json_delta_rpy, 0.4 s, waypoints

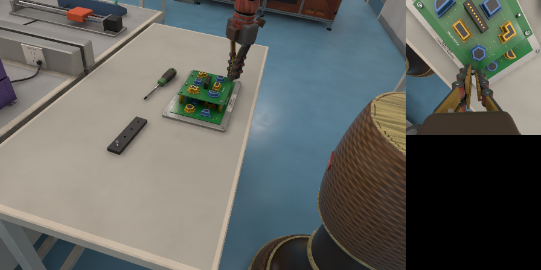R 575 -192 74, 0 0 -100, 91 -41 0, 8. Camera 335 660 531, 27 -71 -65, -90 -43 11

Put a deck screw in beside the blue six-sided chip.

{"arm": {"position": {"x": 0.0, "y": 0.3, "z": -0.7}, "rotation": {"roll": 0.0, "pitch": 0.0, "yaw": 0.3}, "grip": 0.11}}
